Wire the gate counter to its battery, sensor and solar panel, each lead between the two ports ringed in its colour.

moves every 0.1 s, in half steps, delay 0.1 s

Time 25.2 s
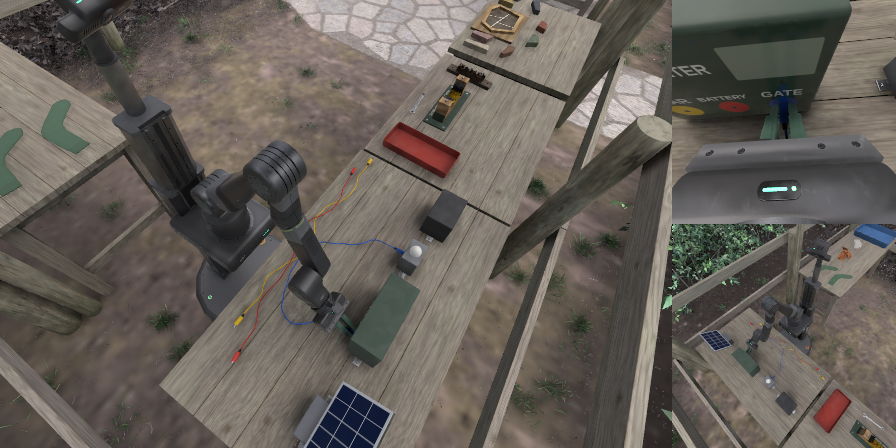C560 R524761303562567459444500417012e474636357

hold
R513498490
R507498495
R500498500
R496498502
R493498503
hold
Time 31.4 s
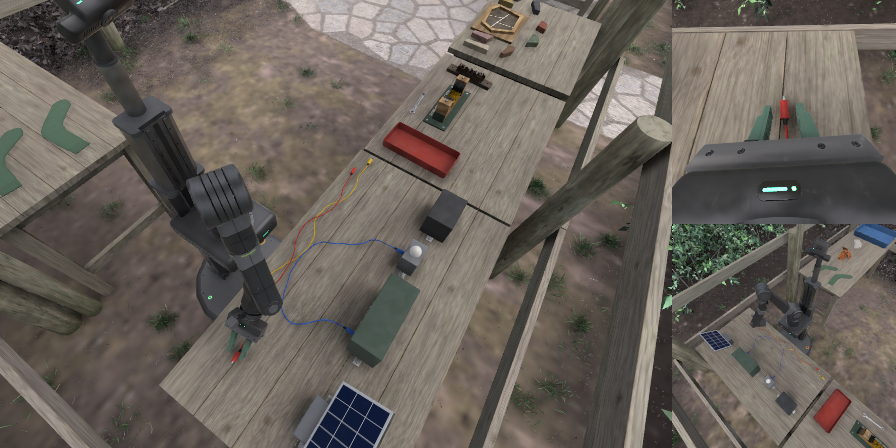C560 R436768286467568435411500545034e450634338

R495516493
R497508497
R498502501
hold
hold
R499500503500502500466
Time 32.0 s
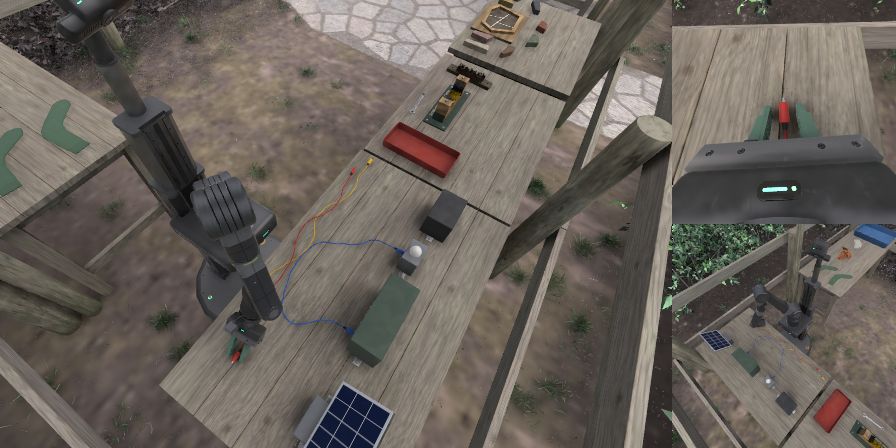C560 R436771285467568435411500545034e451637335

hold
hold
hold
hold
hold
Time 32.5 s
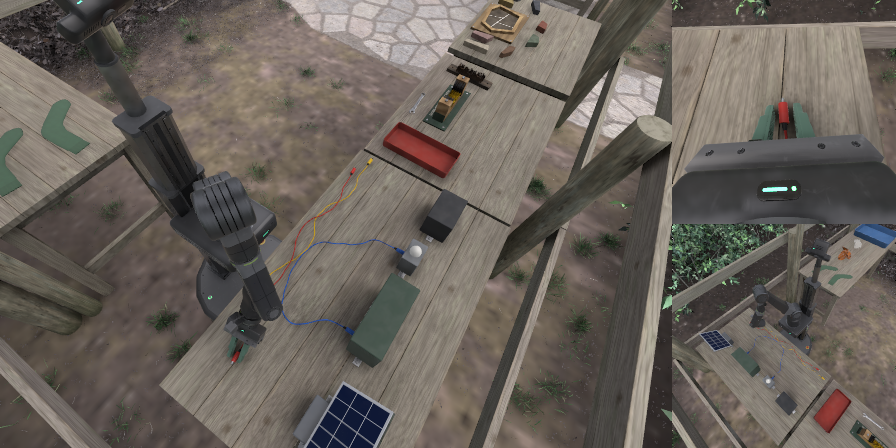C560 R435771285466568435411500546013e451637335

hold
hold
R501486502500498500500
R505470502500496500500
R523450510497484499500
R545442520497470499500
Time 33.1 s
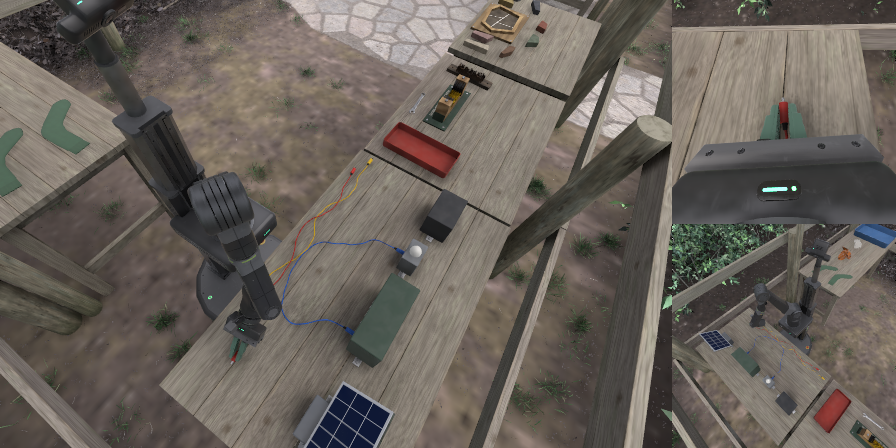C560 R437766285468568434410500543012e449632341

R575452534498456501500
R596470545498448501500
R613480553499444498500
R619484557499442498500
R620490561500442500500
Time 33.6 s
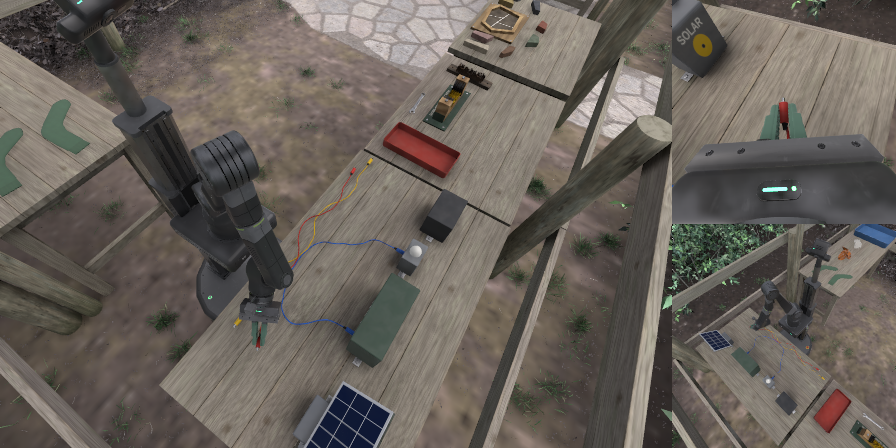C560 R461757296501567426400501499012e455624358

R623494562500444500500
R623496562501446497500
R623498562501446497500
R622500560502446499500
R623502557500448500500
